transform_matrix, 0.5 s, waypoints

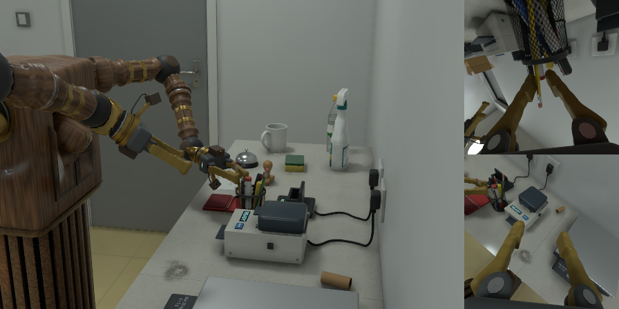R 432 -89 276, 71 38 -59, 48 -88 0, 60. L 499 219 130, 80 -58 -14, 58 81 -6, 16. Camera 776 -1144 655, -20 93 -32, 98 21 -1
right matrix: 0.521 0.475 0.709 0.432 0.284 -0.880 0.381 -0.089 0.805 0.002 -0.594 0.276; gripper: 0.060
left matrix: -0.146 0.583 0.799 0.499 0.034 0.810 -0.585 0.219 -0.989 -0.058 -0.138 0.130; gripper: 0.016

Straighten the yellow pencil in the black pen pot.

right matrix: 0.521 0.475 0.709 0.432 0.284 -0.880 0.381 -0.089 0.805 0.003 -0.594 0.276
left matrix: -0.146 0.584 0.798 0.493 0.035 0.810 -0.586 0.218 -0.989 -0.058 -0.139 0.194
